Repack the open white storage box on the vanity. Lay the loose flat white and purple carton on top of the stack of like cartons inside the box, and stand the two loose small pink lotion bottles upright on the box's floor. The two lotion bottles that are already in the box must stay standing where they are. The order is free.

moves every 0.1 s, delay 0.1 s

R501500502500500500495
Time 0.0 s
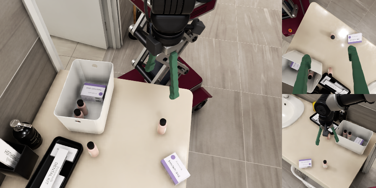C556 R515625342500600499556499417096e522517420

R503506500500502501500
R505517499499506502488
R507531498499511504500
R508542497498514506489
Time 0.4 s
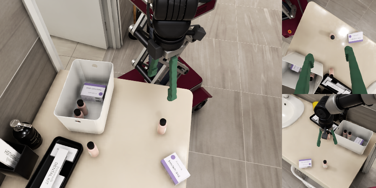C556 R516633341498600499548500412080e525519417

R509548495498516507500
R509550496498517507489
R509550496497518507500
R509549496497517507494
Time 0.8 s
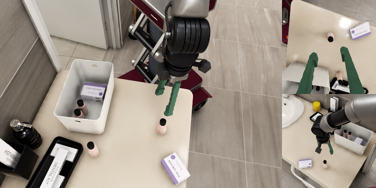C556 R519654339487599498525501403060e536530407

R508541496498514506500
R507532498498511505500
R504520499498507503500
R503508500499503501500
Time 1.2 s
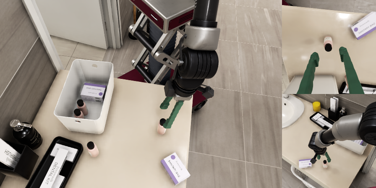C556 R522669337480598499508500400054e545541400

hold
hold
hold
hold
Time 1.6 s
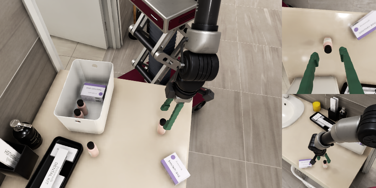C556 R522669337480598499507500400054e545541400

R501499502
R502498502
hold
hold
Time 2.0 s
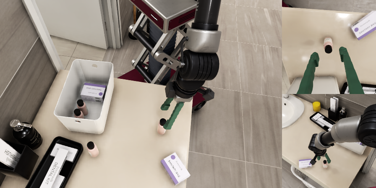C556 R522669337480598499507500400054e545541400

R501501501500500500497
R499510501
R497521501500500500496
R496529501
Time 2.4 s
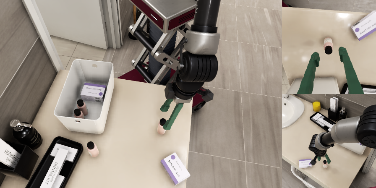C556 R521674337481598499507500400048e545544398

R496530501500500500496
R498526501
R499519501499500500494
R500511501
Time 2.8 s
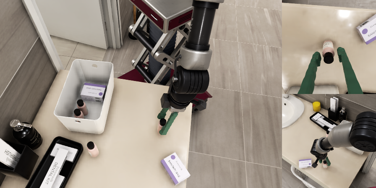C556 R520685337481598499507500400038e544552394

R501504501
hold
hold
R501499501500500501486
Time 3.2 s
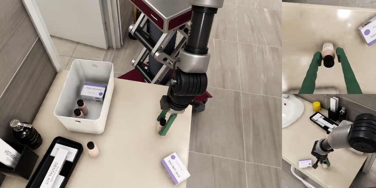C556 R520686337481598498507500400038e545553394

hold
R501499501500500500500
hold
hold
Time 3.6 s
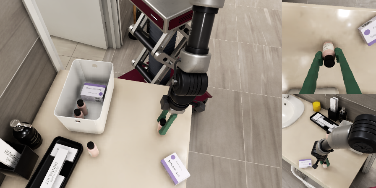C556 R520686337480598498507500400030e545553394

R502499501500500500490
hold
hold
hold
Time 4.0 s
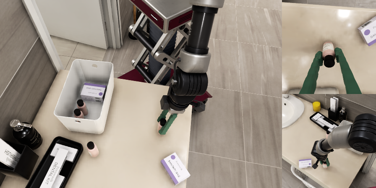C556 R520686337481598498507500400029e545553394

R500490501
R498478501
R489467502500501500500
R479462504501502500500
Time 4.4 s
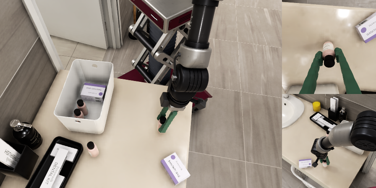C556 R518678337481598498506499400029e543547397

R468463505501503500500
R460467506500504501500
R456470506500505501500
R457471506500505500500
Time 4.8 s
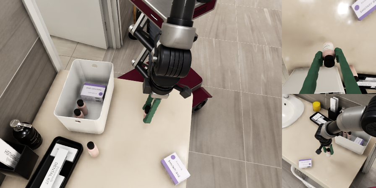C556 R501664340480598500501500400028e534537402

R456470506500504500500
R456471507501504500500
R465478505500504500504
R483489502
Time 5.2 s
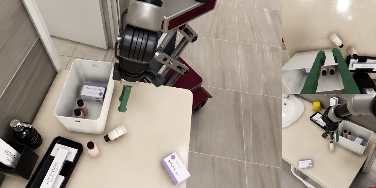C556 R483652342481598501495500400023e523531406

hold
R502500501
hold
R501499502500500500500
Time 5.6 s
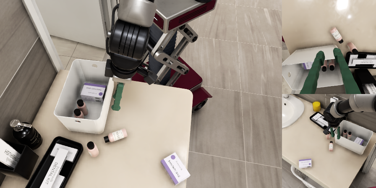C556 R482652342481598501494500400024e522531406

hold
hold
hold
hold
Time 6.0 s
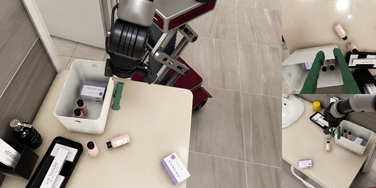C556 R482652342481598501494500400024e522531407

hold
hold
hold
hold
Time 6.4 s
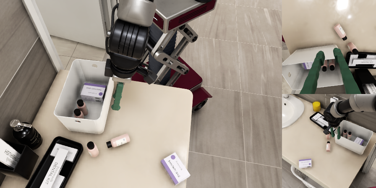C556 R482652342481598501494500400024e522531407

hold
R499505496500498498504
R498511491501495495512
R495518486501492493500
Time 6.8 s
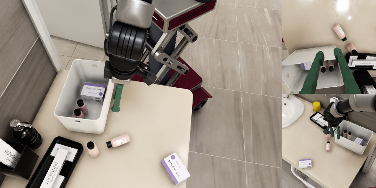C556 R481654340484599501498501400035e519533405

R494522482501490491508
R494525480501488490500
R494525480501488489509
R494524482501488489500
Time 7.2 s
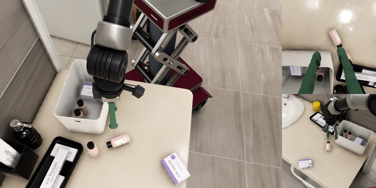C556 R478665331498600502514502401052e505547399

R495523484501488489500
R497526488501489489500
R499529491501490490500
R501526496501491492500
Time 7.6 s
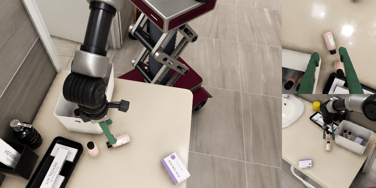C556 R475676325514599506531502405052e494566394

R502519500500493494503
R502509503500497497503
R502502503
hold
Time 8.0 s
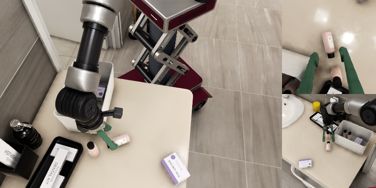C556 R475681324519598508537501407055e491574393

hold
hold
hold
R507507503
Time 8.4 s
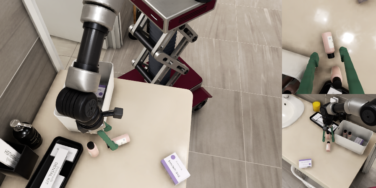C556 R475682324519598508537501407055e491574393

R511516504499500500495
R510520504
R506519503500500500495
R504518503
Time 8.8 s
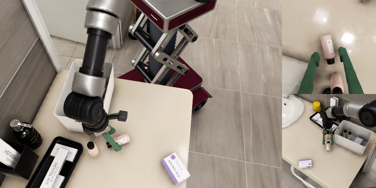C556 R479689325519598508537500407046e492578392

R502517503500500500497
R501509502
R502503502
R502499502
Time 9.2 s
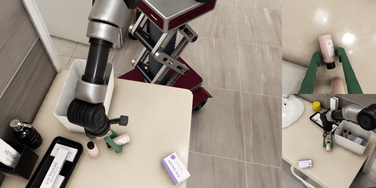C556 R479695325519598508537500407043e492582392

hold
hold
R501499502500500501481
R502499502
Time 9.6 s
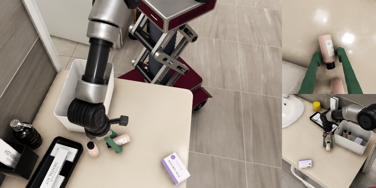C556 R479695325519598508537500407038e492582392

hold
R502499503499500500492
hold
hold
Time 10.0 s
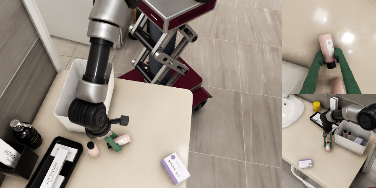C556 R479695325518598507537500407028e492582392

hold
hold
R502499502e487527502
Re482528504
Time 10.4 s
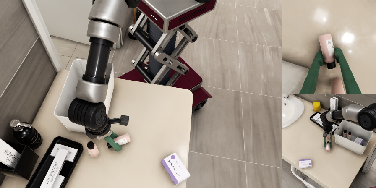C556 R479695325518598507537500407028e490582392

Re483528504
Re487528503
R503499503e488529502
R503495502500500501500e490522504
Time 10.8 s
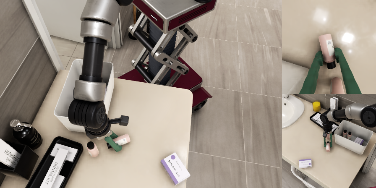C556 R479695325518598508537500407028e485584395

R503486502499500503500
R507479503497500506500
R514474505496500510500
R517475506497501513500
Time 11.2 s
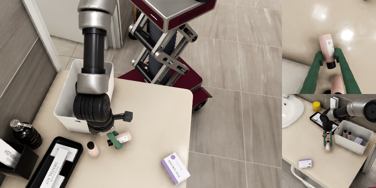C556 R481687326510599504536500407028e486571396

R515484506497503516500
R513492506497504518500
R515495507497504518500
R517495507497504518500
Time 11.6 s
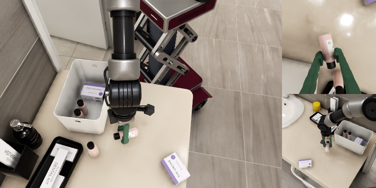C556 R487683328486599499531503405028e504557394

R518495508497504519500
R518495508497504519500
R518494508497504518500
R518494508497504518500
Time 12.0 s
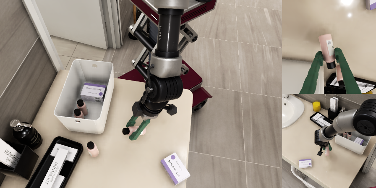C556 R494681331460592495524505403028e531553392

R518494508497504519500e548520496
R518494507496504519500
R517495508496504519500
R517494508497504519500
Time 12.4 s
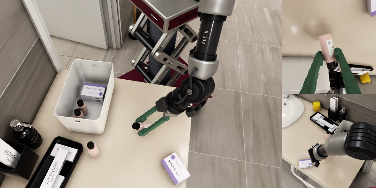C556 R502679333437577494517505402028e556559394

R518494508497504518500
R518494507497504518500
R518494507496503518500
R518494507496503518500
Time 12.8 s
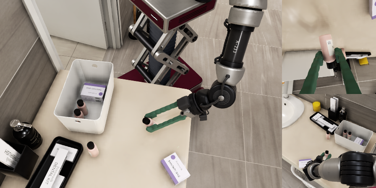C556 R509676336419558495510504401028e574572397

R516495507496504518500
R513496506497504518500
R510498504497503516500e503541497
R509503504498502514500e494538494
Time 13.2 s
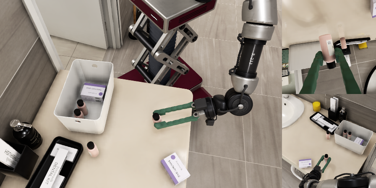C556 R515675338407536497504501400028e584587400

R509511505499501511500
R508515504499500509500
R506515502499500507500
R502514501500500505500
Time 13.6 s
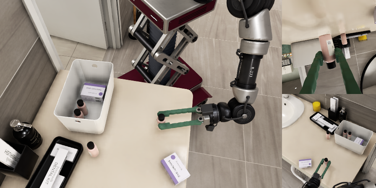C556 R519681340403522498502500400028e585602400

R499513501
R500510501
hold
hold
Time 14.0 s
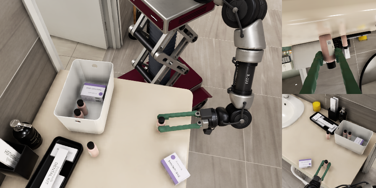C556 R518685340402520498502500400028e584608400

hold
R501502501
R501503500
R501499501
